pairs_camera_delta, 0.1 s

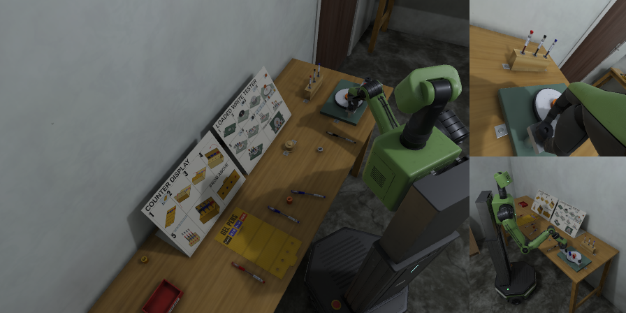R 555 -239 1597, 11 59 80, -10 -79 60, 8, tips 5 32 123, 17 65 125, 6 45 69, -10 42 62. Base. Camera 1294, -11 -59 -80

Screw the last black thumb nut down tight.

position x=+0 y=+0 z=-2 rotation rx=+0.0 ry=+0.1 rz=+0.2 grip=+8 thumb thumb_x=+9 thumb_y=-7 thumb_z=+1 index index_x=-2 index_y=+5 index_z=+0 middle middle_x=+0 middle_y=+0 middle_z=-1 ring ring_x=+0 ring_y=+0 ring_z=+0 | base forward=+0 left=+0 turn_left=+0.0
